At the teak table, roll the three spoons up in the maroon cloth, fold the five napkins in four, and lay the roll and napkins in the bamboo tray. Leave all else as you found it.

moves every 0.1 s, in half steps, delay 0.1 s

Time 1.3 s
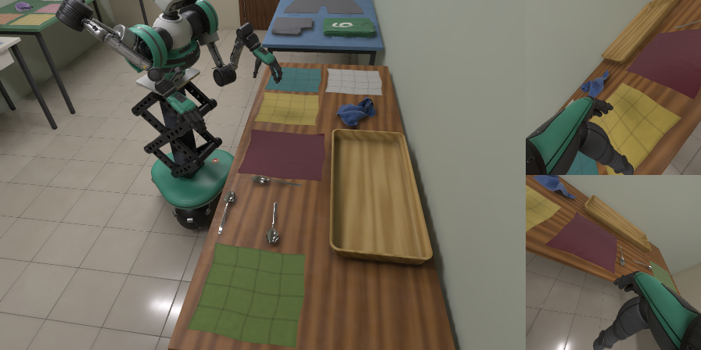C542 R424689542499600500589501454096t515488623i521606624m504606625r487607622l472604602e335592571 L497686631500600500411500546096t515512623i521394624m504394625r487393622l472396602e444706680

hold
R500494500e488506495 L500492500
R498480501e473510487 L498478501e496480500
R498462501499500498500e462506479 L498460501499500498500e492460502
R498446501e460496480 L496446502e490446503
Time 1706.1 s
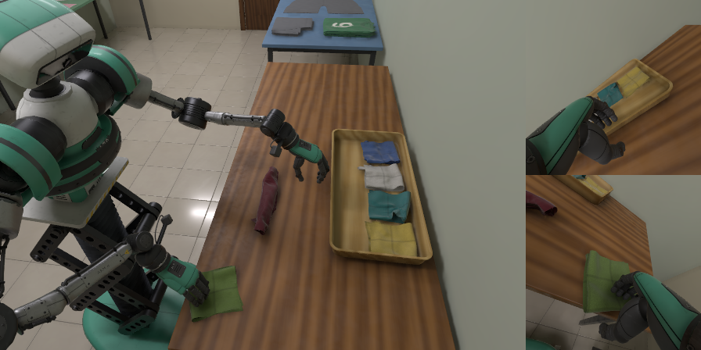C542 R442721383496600507595506468060t515510624i521584625m504584625r487584622l473587609e375647319 L531686456507600498401507515039t515480624i521426625m504426625r488425622l472423609e437659511

R481504507
R481504510501502502500
R480504508
R482504509501502502500
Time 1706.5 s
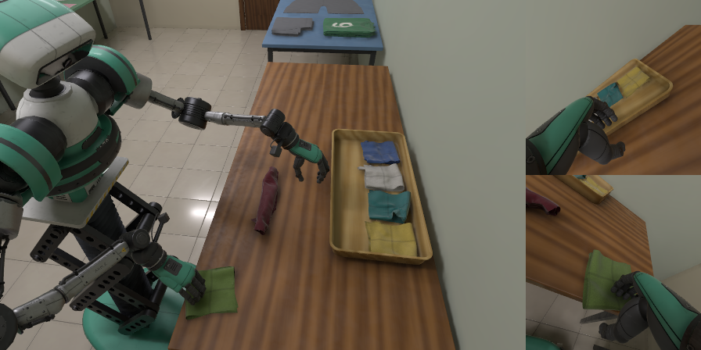C542 R439721384496600507594506467060t515510624i521584625m504584626r487584622l473587609e374648319 L531686456507600498401507515039t515480624i521426625m504426625r488425622l472423609e437659511

R481504507
R484504508501502502500
R486504507
R489504506501502502500
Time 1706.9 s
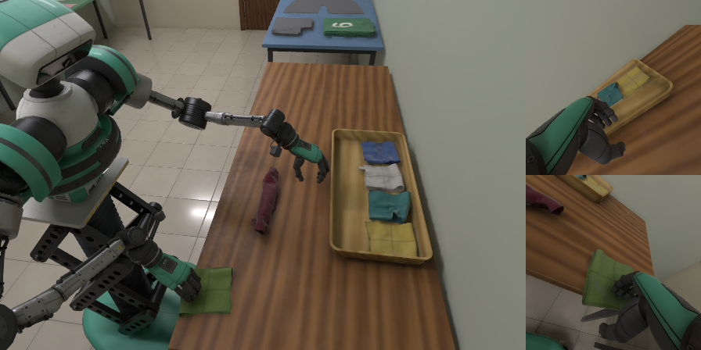C542 R436721386496600507594506466060t515510624i521584625m504584626r487584622l473587609e373648319 L531686456507600498401507515039t515480624i521426625m504426625r488425622l472423609e437659511

R491504505
Rm499500500
hold
hold
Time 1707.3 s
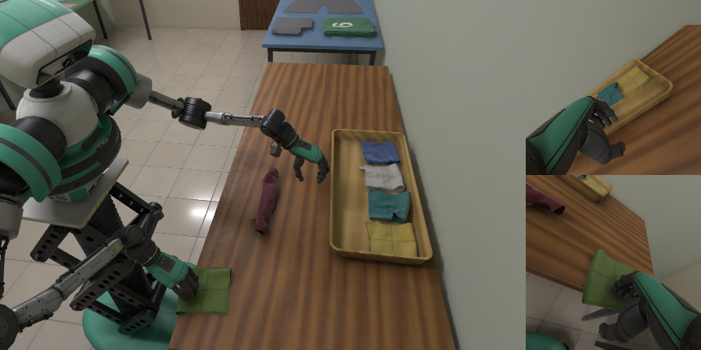C542 R435721387496600507594506466060t515510624i521584625m503585625r487584622l473587609e373649320 L531686456507600498401507515039t515480624i521426625m504426625r488425622l472423609e437659511

R497504499m500499500
hold
R496504500
R494504501
R493502499
R493502499500500500500
R493502499497498495500
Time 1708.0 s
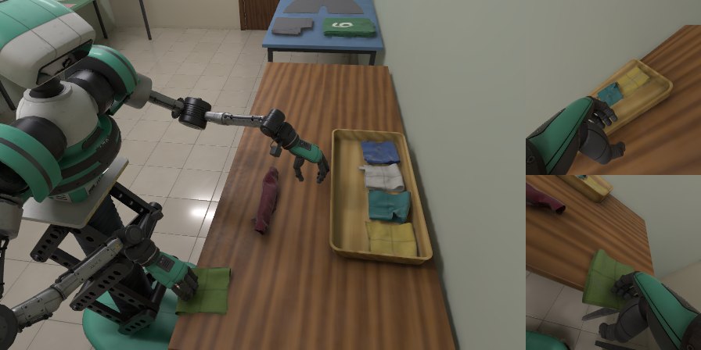C542 R434721387496600507594506466060t515510624i521584625m504585625r487584622l473587609e373649320 L531686456507600498401507515039t515480624i521426625m504426625r488425622l472423609e437659511

R496500500494494489500m501499500
R496498500494494488500
R497498499493492486500t500501500i500499500r500499500l500499500
R496502497493490481500m500499500
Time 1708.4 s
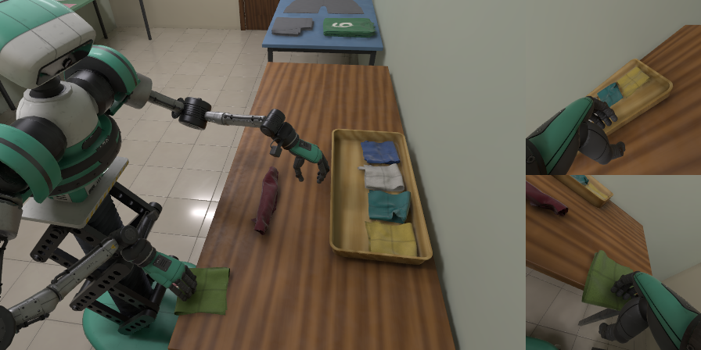C542 R434721387502600504595499469059t515510624i521584625m504584625r487584622l473587609e372649319 L531686456507600498401507515039t515480624i521426625m504426625r488425622l472423609e437659511

R497506495492488477500t500503500i500498500r500495500l500496500
R497508495494488476500t500508500i500496500m499498500r500498500
R495508496494488476500t500503500i500498500m499500500l500499500
R498508496494488476500t500507500i500496500m500498500
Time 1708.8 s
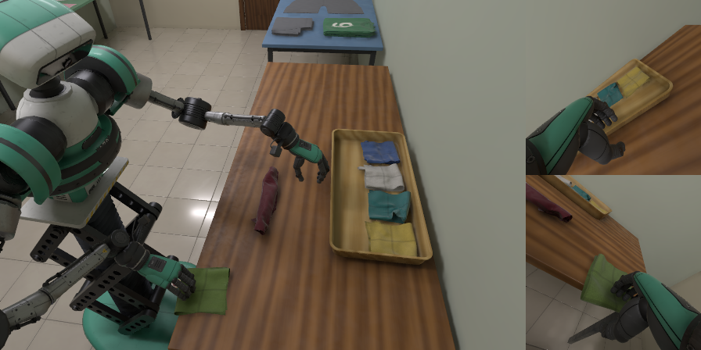C542 R434722386516599499596484476055t515513624i521582625m504583625r487581622l473583610e368649319 L531686456507600498401507515039t515480624i521426625m504426625r488425622l472423609e437659511

R498508496494488476500t500499500i500499500m500499500r500499500l500500499
R497508495492488477500t500498500m500498500r500499500l500499500
R495508496492488475500t500499500m500500501r500498500l500499500e495500498
R495508496494488476500t500499500i500499500m500498500
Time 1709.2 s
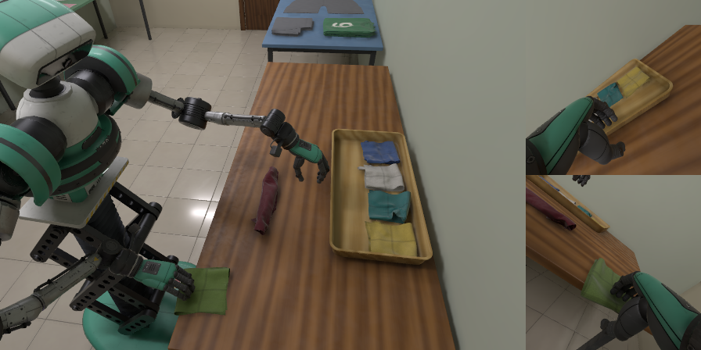C542 R434723385532595497593468485050t515515624i521580625m504581625r487581622l473583609e365649319 L531686456507600498401507515039t515480624i521426625m504426625r488425622l472423609e437659511

R501506497495490478500t500503500i500496500m500495500r500496500l500496500
R502504499496494479500t500503500i500498500m500499499
R504504500499498480500t501509499i500496500m500498499r500495500l500495500
R504502500500500482500t500503500i500496500m500496500r500496500
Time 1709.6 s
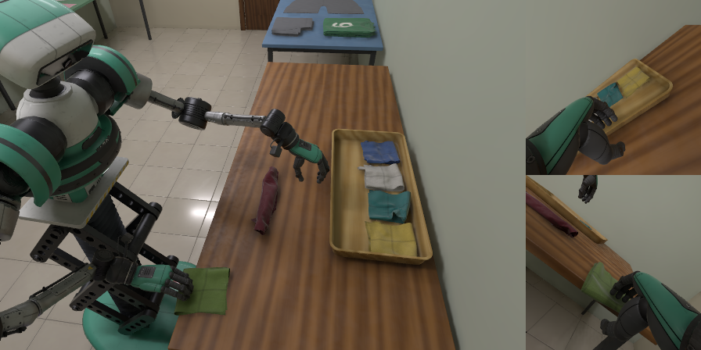C542 R434724384547588496588453493046t515516624i521577625m504578625r487578622l472580609e364650319 L531686456507600498401507515039t515480624i521426625m504426625r488425622l472423609e437659511

R506502499498502483500t500503500i500496500m500492500r500494500l500496500
R504502500498500483500t499502501i500496501m500496501r500494500l500496500
R504502500499500480500t500504500i500496500m500496500r500494500l500496500
R504502500499500480500i500495500m500495500r500494500l500495500
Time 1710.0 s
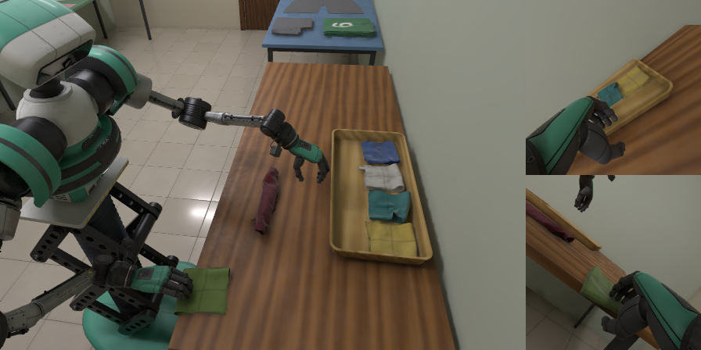C542 R436724384558582495581442493037t515521624i521573625m504572625r487571622l472575609e364653321 L531686456507600498401507515039t515480624i521426625m504426625r488425622l472423609e437659511

R504502500500500482500t500508500i500494500m500490500r500494500l500495500
R506502499498500483500t500503500i500495500m500495500r500495500l500495500
R504500500498500488500t500508500i500495500m500495500r500495500l500495500
R503496501501500497500t500504500i500494500m500495500l500495500
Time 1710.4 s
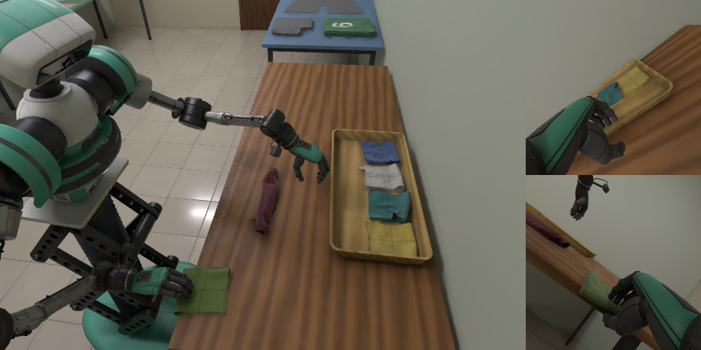C542 R437724384568573495573432494023t515528624i521567626m504565625r487564622l472569609e364656323 L531686456507600498401507515039t515480624i521426625m504426625r488425622l472423609e437659511

R502494499501500506500i500495500r500496500l500495500
R502492499500500509500t500503500i500494500m500495500l500494500
R503492501500500509500t500504500i500494500m500495500r500496500l500494500
R503492501500500509500t500504500
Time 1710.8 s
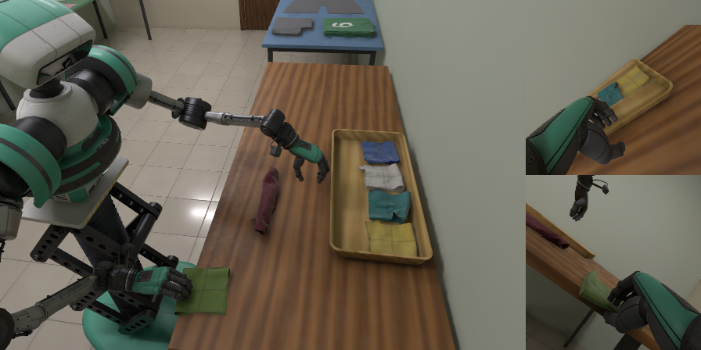C542 R438724384567574495574433494013t515532624i521561626m504560625r487560622l472563609e364655323 L531686456507600498401507515039t515480624i521426625m504426625r488425622l472423609e437659511

R502494499502500508500t500504500i500494500m500495500r500494500l500494500
R500494500502500508500t500504500i500494500m500495500r500494500l500494500
R500494500501500506500t500505500i500493500m500495500r500494500l501494500
Rt500505500i500492499m500494500r500494499l501494500
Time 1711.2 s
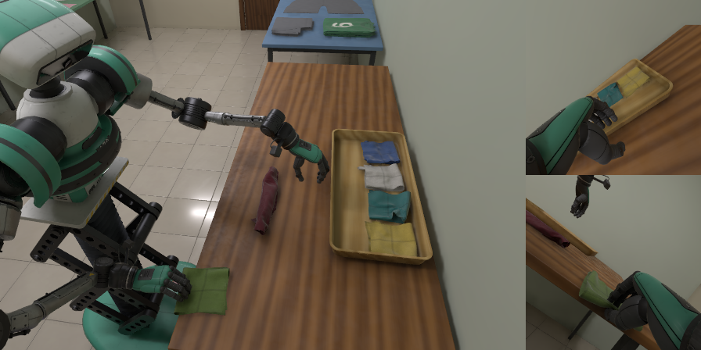C542 R438722384562578495578437494003t515536625i521555626m504555626r487554622l472556610e364653321 L531686456507600498401507515039t515480624i521426625m504426625r488425622l472423609e437659511

Rt500506500m500494500r500495499l500495500
Rt500505499m500497499
Rt501514496i499491497m501495497
Rt502522492i499487495m501493496
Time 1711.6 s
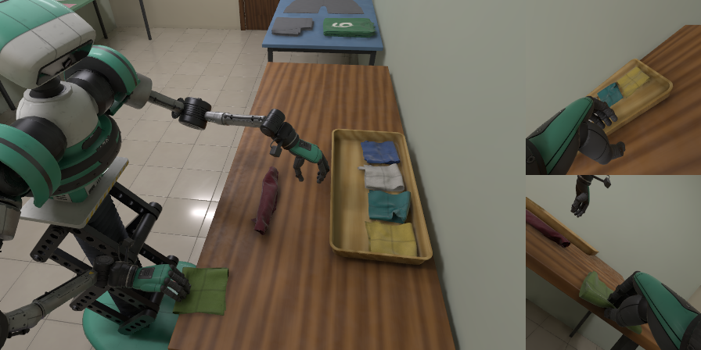C542 R438722384561579495579439494001t515535626i521552626m503551627r487548621l472549610e364653321 L531686456507600498401507515039t515480624i521426625m504426625r488425622l472423609e437659511

Rt502526490i498484494m501492496
Rt502525490
hold
hold
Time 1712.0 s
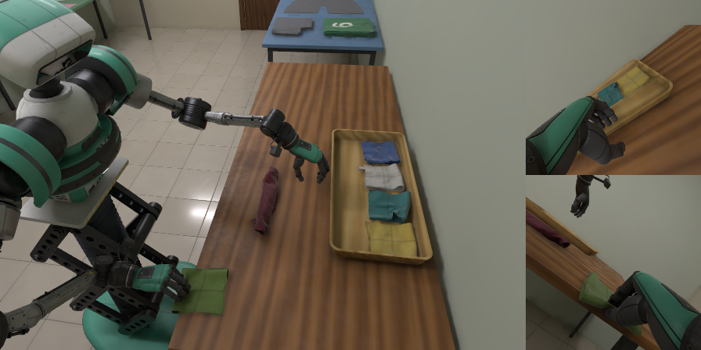C542 R438722384562579496578438494000t514537625i517552626m504551626r487547621l472549610e364653321 L531686456507600498401507515039t515480624i521426625m504426625r488425622l472423609e437659511

hold
R499500498499500503500
R501496497500500504500
R502488499499500507500
R502482499500500509500
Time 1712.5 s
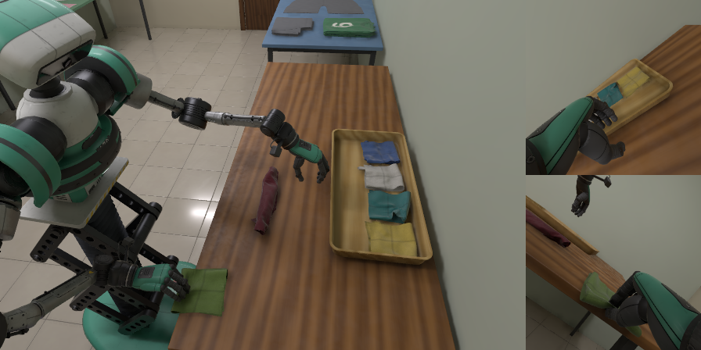C542 R438721384560580496580440494000t513537625i517551626m504551626r487547621l472549610e364652321 L531686456507600498401507515039t515480624i521426625m504426625r488425622l472423609e437659511

R502480499500500509500
R504478498501500511500
R504476500502500512500
R507474501502500512500
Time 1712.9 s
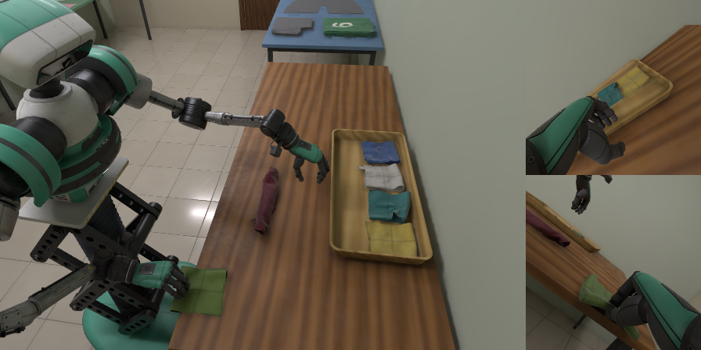C542 R438717384554584496584446494000t513537625i517551626m504551626r487547621l472549610e364649319 L531686456507600498401507515039t515480624i521426625m504426625r488425622l472423609e437659511

R511474499501502515500
R511472499500500518500
R511472499500500518500
R511474499501500515500
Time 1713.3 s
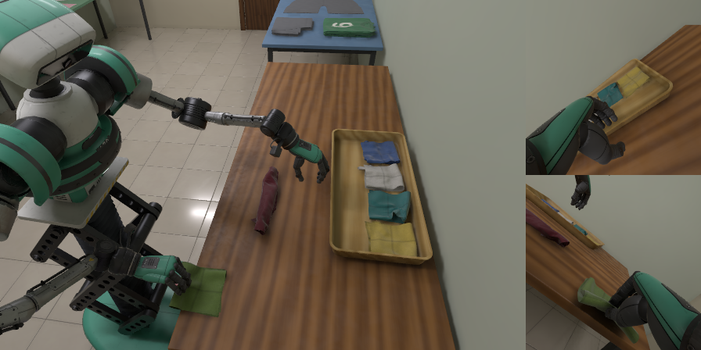C542 R440712383544590496589455493000t513537625i517551626m504551626r487547621l472549610e364645317 L531686456507600498401507515039t515480624i521426625m504426625r488425622l472423609e437659511

R509480500502500512500
R504486500502500508500
R503494501
hold
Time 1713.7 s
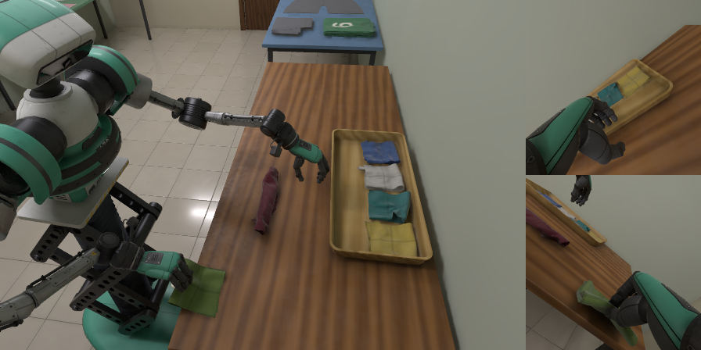C542 R441709384537593497592462492000t513537625i517551626m504551626r487547621l472549610e365642316 L531686456507600498401507515039t515480624i521426625m504426625r488425622l472423609e437659511

hold
hold
R504494500500500504500
R511488499499500507500
R519480497499500512500
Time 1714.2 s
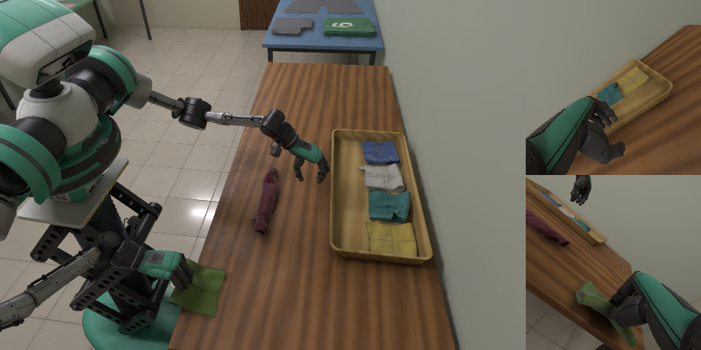C542 R442708384536593497593464492000t513537625i517551626m504551626r487547621l472549610e365642316 L531686456507600498401507515039t515480624i521426625m504426625r488425622l472423609e437659511

R525476496501500515500
R530468498503500519500
R532464497501500520500
R535462498500500518500
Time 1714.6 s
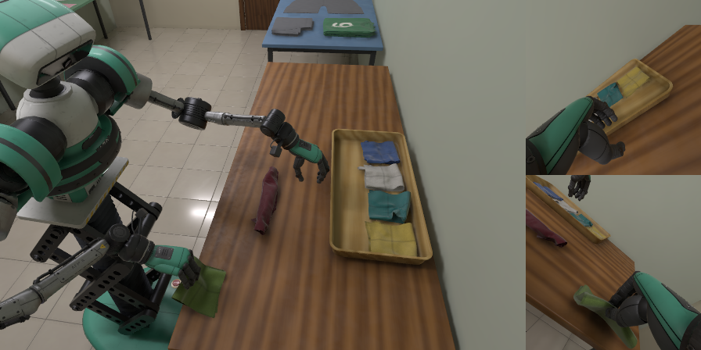C542 R446704383525597498596474492000t513537625i517551626m504551626r487547621l472549610e368640315 L531686456507600499401507515039t515480624i521426625m504426625r488425622l472423609e437659511

R535464498501500515500
R535466498501500511500
R534466496502500508500e527488500
R534466496501500506500
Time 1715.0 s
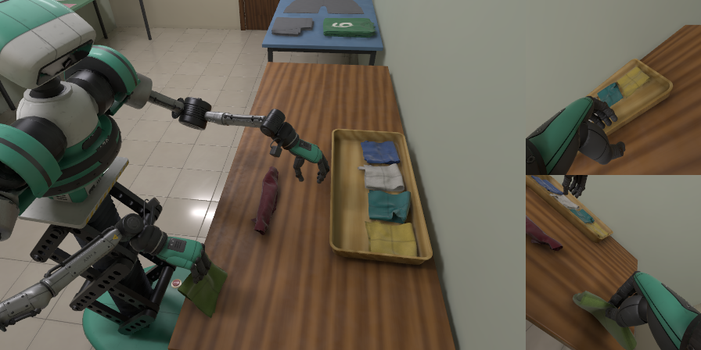C542 R453697383516599499598484492000t513537625i517551626m504551626r487547621l472549610e373638315 L531686456507600499401507515039t515480624i521426625m504426625r488425622l472423609e437659511

R537466497501502506500
R538466498501502506500
R537468497500502504500
R535470498
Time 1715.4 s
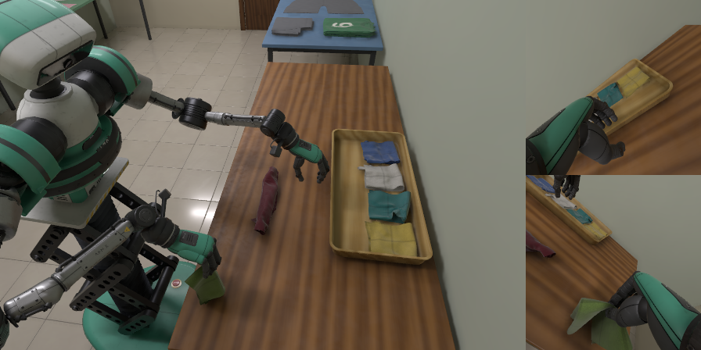C542 R460690382512599499599488491000t513537625i517551626m504551626r487547621l472549610e379637316 L531686456507600499401507515039t515480624i521426625m504426625r488425622l472423609e437659511

R534472496499502503500
R534474496
R535476493500502500500
R535478493500504500500
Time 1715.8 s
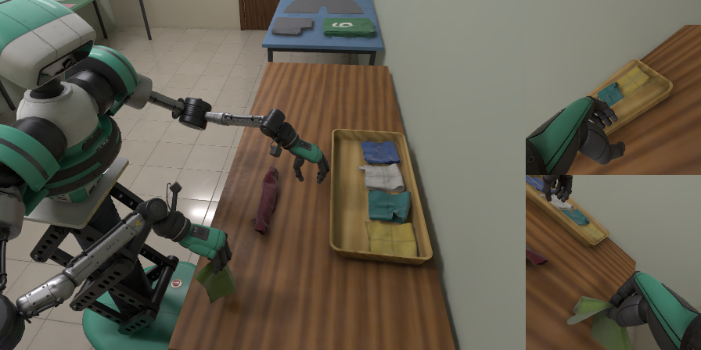C542 R467685381510600499599490490000t513537625i517551626m504551626r487547621l472549610e384637317 L531686456507600499401507515039t515480624i521426625m504426625r488425622l472423609e437659511

R536478490
R534478491500504500500
R533480490499504498500
R528484490499504498500
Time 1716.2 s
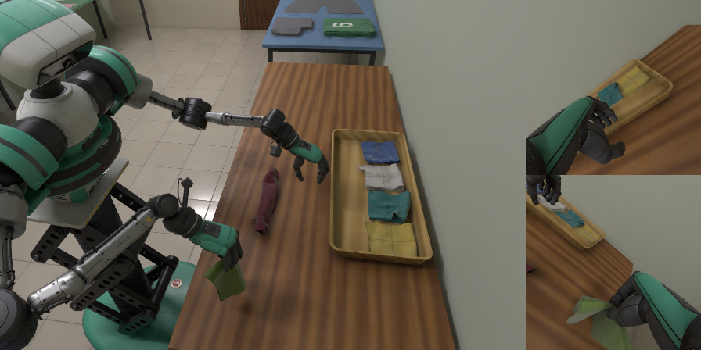C542 R474681380510600499599490487000t513537625i517551626m504551626r487547621l472549610e388637318 L531686456507600499401507515039t515480624i521426625m504426625r488425622l472423609e437659511

R524486490
R517488493500502500500
R512492496
R506496499500502500500
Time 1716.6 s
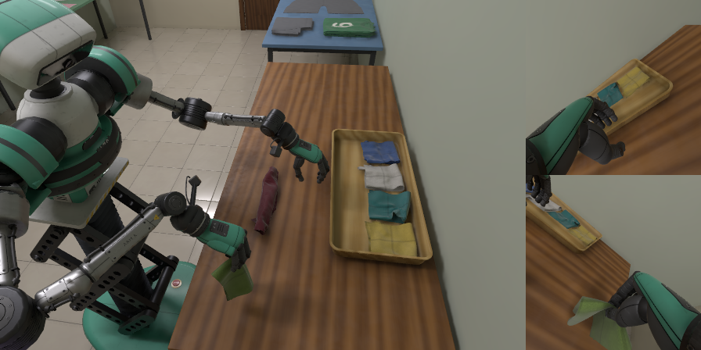C542 R478678378510599498598490486000t513537625i517551626m504551626r487547621l472549610e391637319 L531686456507600499401507515039t515480624i521426625m504426625r488425622l472423609e437659511

hold
hold
hold
hold
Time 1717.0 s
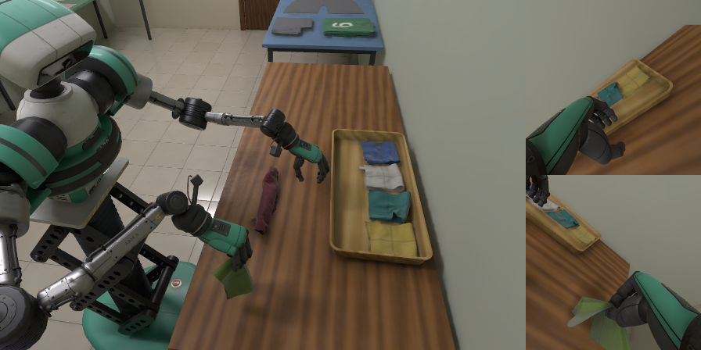C542 R479678378510599498598490485000t513537625i517551626m504551626r487547621l472549610e391637320 L531686456507600498401507515039t515480624i521426625m504426625r488425622l472423609e437659511

hold
hold
hold
hold
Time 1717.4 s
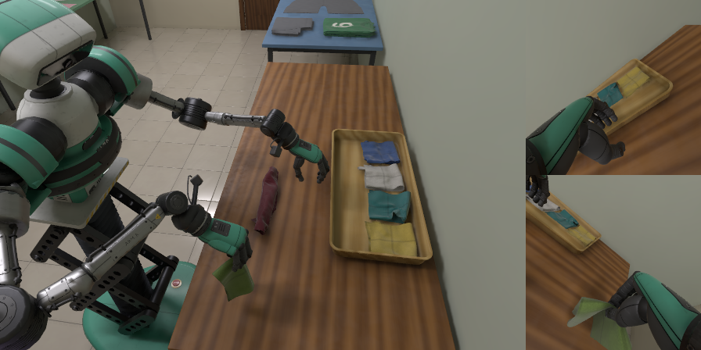C542 R479678378510599498598490485000t513537625i517551626m504551626r487547621l472549610e391637320 L531686456507600498401507515039t515480624i521426625m504426625r488425622l472423609e437659511

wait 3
B501502500
B505509500
B510520500
B516532501
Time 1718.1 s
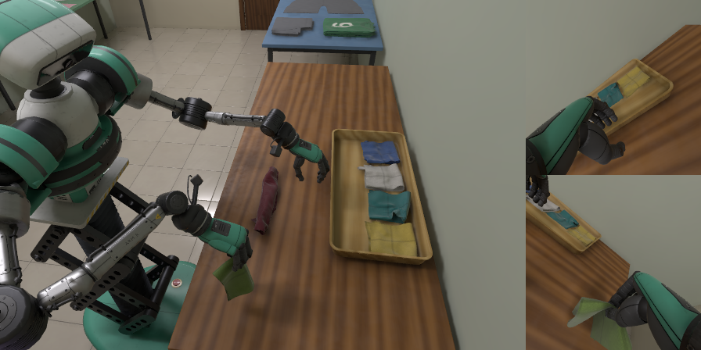C542 R479678378510599498598490485000t513537625i517551626m504551626r487547621l472549610e392637321 L531686457507600499401507515039t515480624i521426625m504426625r488425622l472423609e438659512

B522543501
B527551501
B529557501
B531560501
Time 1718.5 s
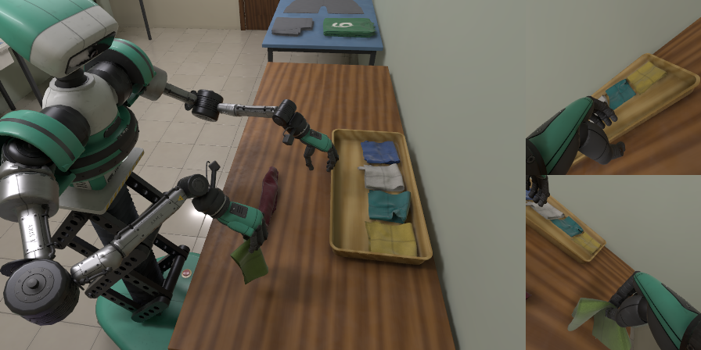C542 R490678393510599498598490485000t513537625i517551626m504551626r487547621l472549610e403637335 L542686472507600499401507514039t515480624i521426625m504426625r488425622l472423609e449659527

B532562501
B531560501
B528556502
B525549501
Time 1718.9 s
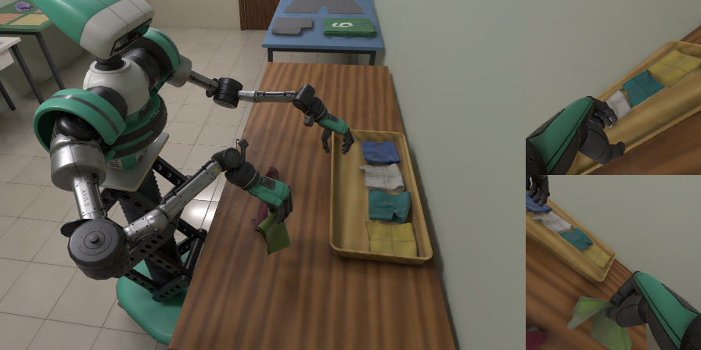C542 R507678416510599498598490485000t513537625i517551626m504551626r487547621l472549610e420637357 L559687494507600499401507514039t515480624i521426625m504426625r488425622l472423609e465659549

B521541501
B516530500
B509518501
hold
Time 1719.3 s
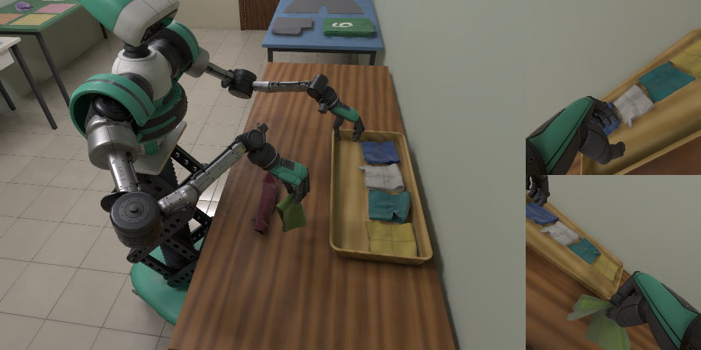C542 R519678432510599498598490486000t513537625i517551626m504551626r487547621l472549610e431637373 L570687511506600498401507514039t515480624i521426625m504426625r488425622l472423609e476659564

hold
hold
hold
hold
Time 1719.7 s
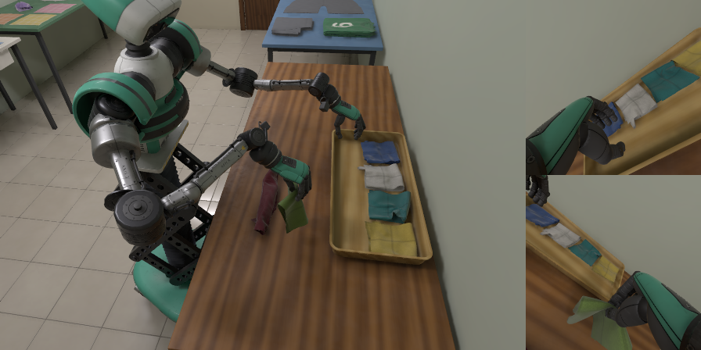C542 R519678433510599498598490486000t513537625i517551626m504551626r487547621l472549610e432637374 L570686511507600499401507514039t515480624i521426625m504426625r488425622l472423609e477659566

hold
hold
hold
hold
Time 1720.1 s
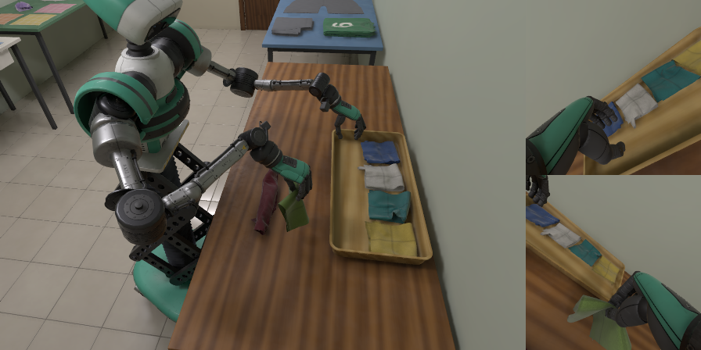C542 R519678433510599498598490486000t513537625i517551626m504551626r487547621l472549610e432637374 L571687512507600498401507514039t515480624i521426625m504426625r488425622l472423609e477659566

hold
hold
R500498500 L500498500
Re502506499 Le503508501
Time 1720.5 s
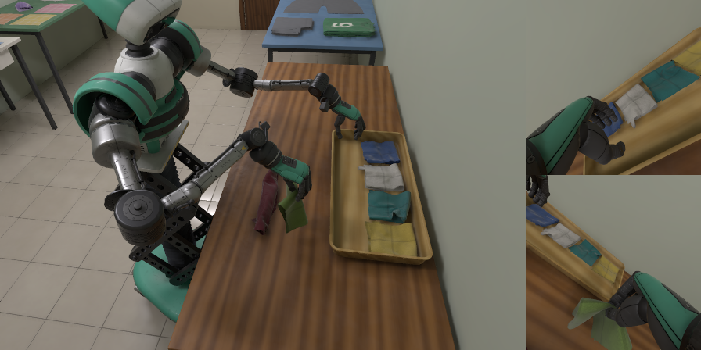C542 R519678433510599498598490486000t513537625i517551626m504551626r487547621l472549610e432637374 L571686512507600499401507514039t515480624i521426625m504426625r488425622l472423609e477659566

Re505512497 Le505514502
R500498500e507518496 Le509522504
Re507520496 L501494502e511522503
Re509524495 Le513526502
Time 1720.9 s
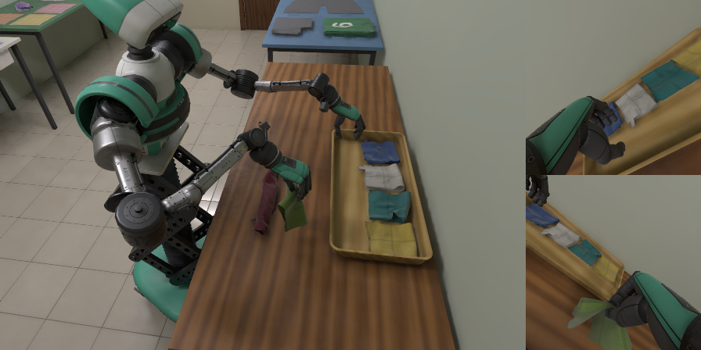C542 R519678433510599498598490486000t513537625i517551626m504551626r487547621l472549610e433639374 L570686512507600499401507514039t515480624i521426625m504426625r488425622l472423609e477662566

Re511528494 Le515530503
R498498501e513532495 Le517534502
Re515534494 Le519534501
R500496500e515532494 L502496499e521534501
